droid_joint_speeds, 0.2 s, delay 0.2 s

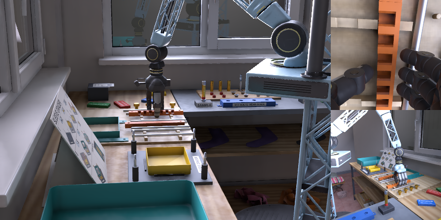R joints -3 45 -3 115 1 19 59, 647 -9 42, 2 -3 -100, 50 -87 4, 38, tips 0 -31 176, 30 29 178, 0 30 178, -30 30 178. Torso joints 514. Base. Camera -197 1828 627, 38 -88 -28, -92 -40 0

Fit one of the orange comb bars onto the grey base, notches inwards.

[0.00, 0.00, 0.00, 0.00, 0.00, 0.00, 0.00, 0.89, 0.000, 0.033, 0.000, 0.000, -0.034, 0.000, 0.000, -0.035, 0.000, 0.000, -0.034, 0.000, 0.000, 0.000, 0.000, 0.00]
